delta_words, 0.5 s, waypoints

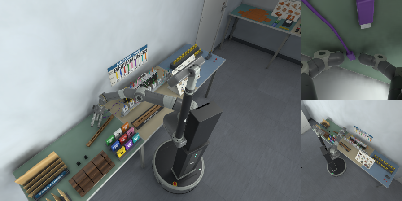R -551 1431 990, -45 88 -16, 15 -10 -98, 25, tips 0 -25 157, 30 124 157, 0 22 160, -30 122 159. Base. Camera 1442, 0 76 65, 100 0 0

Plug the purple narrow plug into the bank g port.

R right 2 down 5 away 1 ccw 2 tipright 1 close 1t500499500i500500500m500500500r500503497 B500500500
